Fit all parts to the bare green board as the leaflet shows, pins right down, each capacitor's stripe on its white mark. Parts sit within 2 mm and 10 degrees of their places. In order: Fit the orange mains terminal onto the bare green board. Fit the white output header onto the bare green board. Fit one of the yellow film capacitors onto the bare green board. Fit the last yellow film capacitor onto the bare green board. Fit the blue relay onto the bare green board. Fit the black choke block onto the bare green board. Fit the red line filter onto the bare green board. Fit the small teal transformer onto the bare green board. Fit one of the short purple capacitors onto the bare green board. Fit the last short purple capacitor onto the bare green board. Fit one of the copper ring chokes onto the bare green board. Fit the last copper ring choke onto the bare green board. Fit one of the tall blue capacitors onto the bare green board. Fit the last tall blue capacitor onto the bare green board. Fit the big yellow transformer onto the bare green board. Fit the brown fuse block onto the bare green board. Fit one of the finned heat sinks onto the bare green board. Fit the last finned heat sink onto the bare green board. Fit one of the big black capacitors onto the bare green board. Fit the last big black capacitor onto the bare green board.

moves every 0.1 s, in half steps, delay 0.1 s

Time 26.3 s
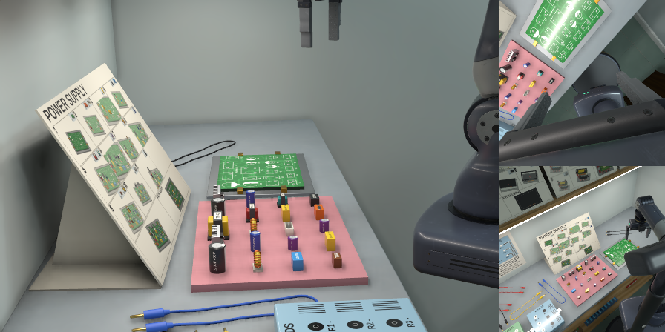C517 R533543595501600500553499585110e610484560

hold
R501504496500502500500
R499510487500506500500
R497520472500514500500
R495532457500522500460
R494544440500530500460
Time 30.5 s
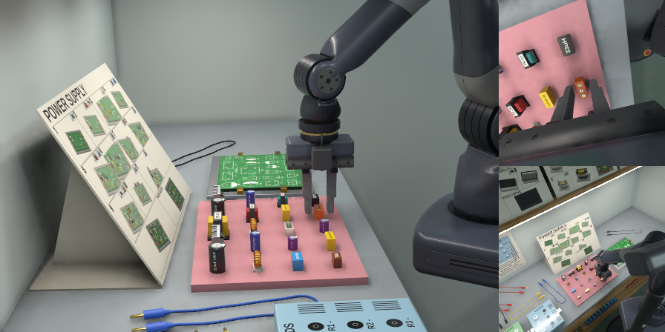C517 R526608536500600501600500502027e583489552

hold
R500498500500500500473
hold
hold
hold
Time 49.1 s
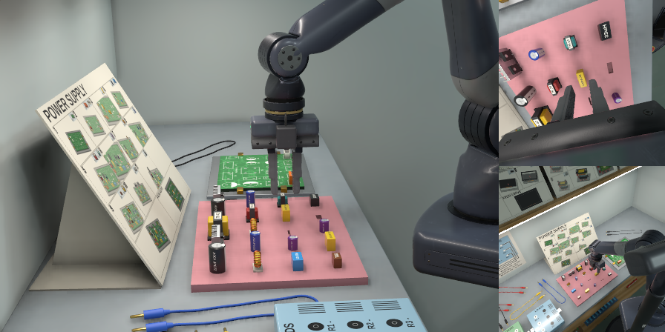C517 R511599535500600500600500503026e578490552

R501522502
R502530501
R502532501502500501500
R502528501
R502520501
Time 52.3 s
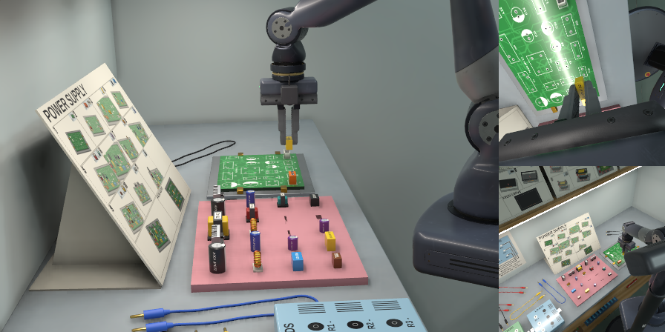C517 R517594597500600499600500501012e584489569

R505546551
R503542526
R502528509
R501514502
hold
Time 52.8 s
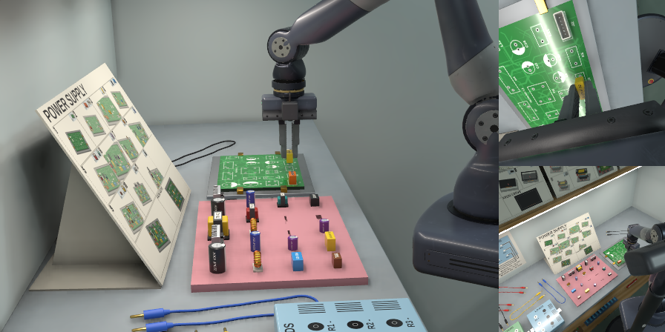C517 R518604606500600500600500500012e577492576

hold
hold
hold
hold
R501500498
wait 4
R502502501
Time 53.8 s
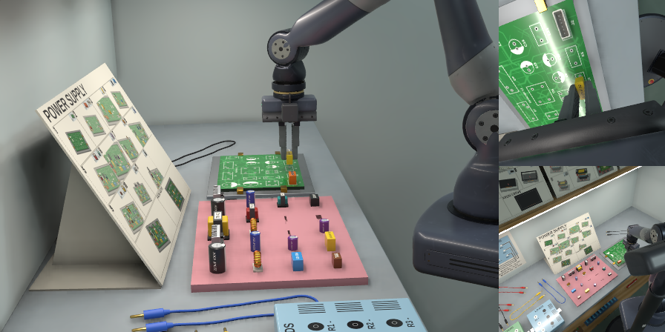C517 R518604606500600500600500501012e577492576

R502504501
R502508501
R502508501
R502508501
R502508501
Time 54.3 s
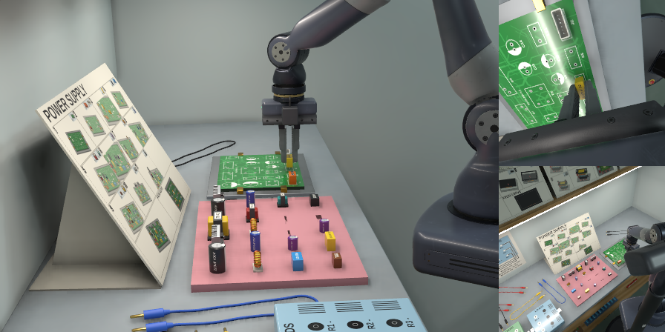C517 R518606606500600500600500501012e576493577

R500510500
hold
R502502501
hold
hold
R502502501500500500510
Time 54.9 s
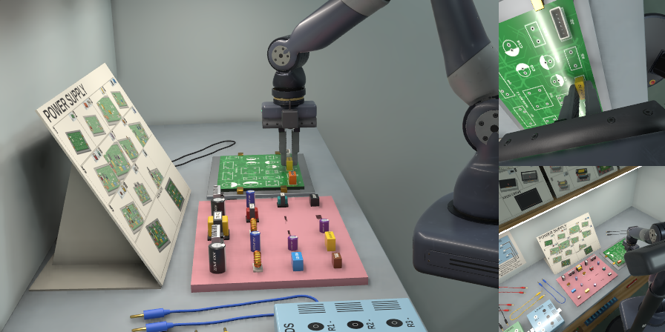C517 R518607606500600500600500501012e575493577

R502502501500500500509
hold
hold
R502492499
R502482499
R502466494
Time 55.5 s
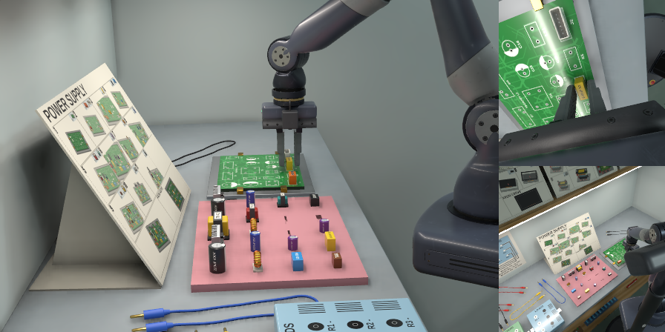C517 R518607606500600500600500501021e575493577

R502450484
R505442460
R508450432
R510462410500500500505
R511474399
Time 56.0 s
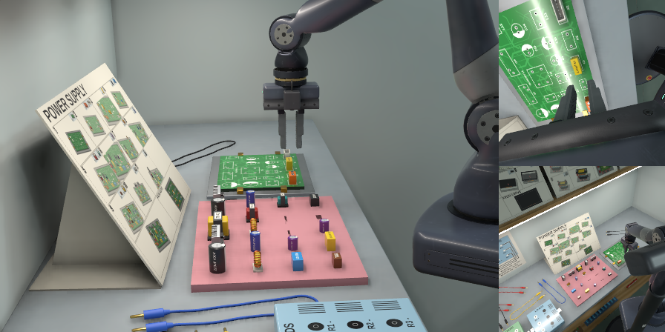C517 R519595597500600500600500501021e584489570

R510482395498498499500
R510488395
R511492393
R511494393
R511496393
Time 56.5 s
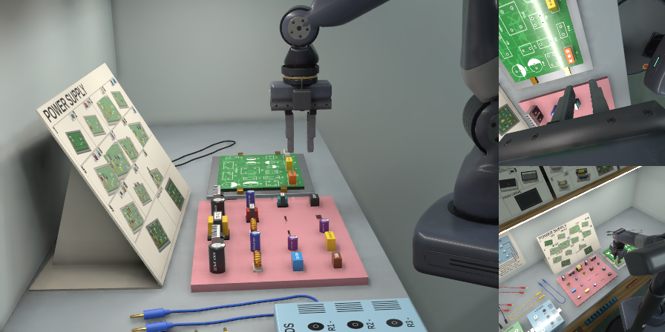C517 R521590569500600501600500501026e592486561

R510498395498498499500
R511500393
R511502393
R511502393
R509504392
